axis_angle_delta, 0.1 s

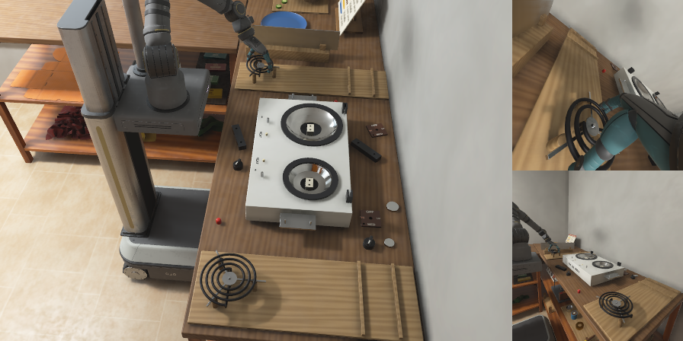R 354 264 64, 0 0 -100, 83 -56 0, 81, tips 13 -15 101, 18 93 103, 3 93 103. Base. Camera 481 -1247 1140, -6 67 -74, 100 9 0

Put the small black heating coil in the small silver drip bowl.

position: 0.0 0.0 -0.4; rotation: 0.31 0.93 -0.21 0.2; thumb: 0.0 1.2 0.3; index: -0.1 -1.0 0.3; middle: 0.0 -0.4 0.1
base: 0.0 0.0 0.0
